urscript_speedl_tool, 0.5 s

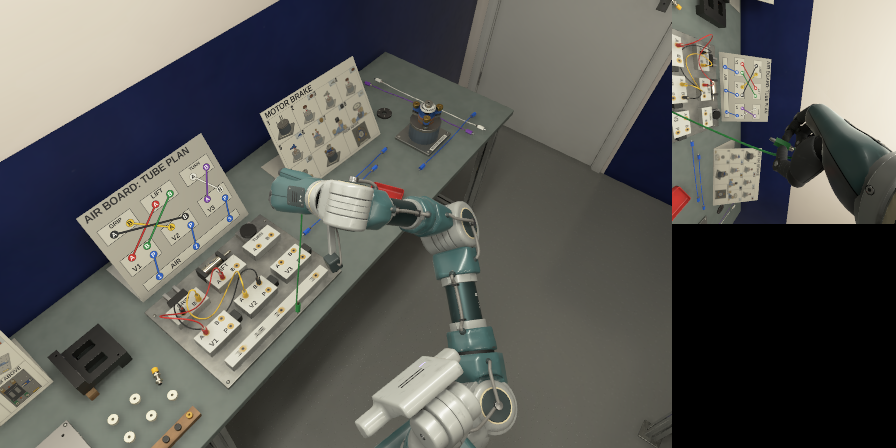R -75 744 656, 5 66 75, -100 -1 8, 2, tips 19 34 106, 19 57 108, 7 45 63, -10 43 56, -22 42 51. Base. Camera 2100, 0 79 62, 100 0 0

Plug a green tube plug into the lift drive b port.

speedl(in_tool([0.022, 0.020, -0.024, 0.00, -0.05, -0.02]), a=5)
rq_move(255)
set_thumb([0.000, 0.000, 0.000])
set_index([0.000, 0.000, 0.000])
set_middle([0.000, 0.000, 0.000])
set_ring([0.000, 0.000, 0.000])
set_little([0.000, 0.000, 0.000])
set_base([0.000, 0.000, 0.000])
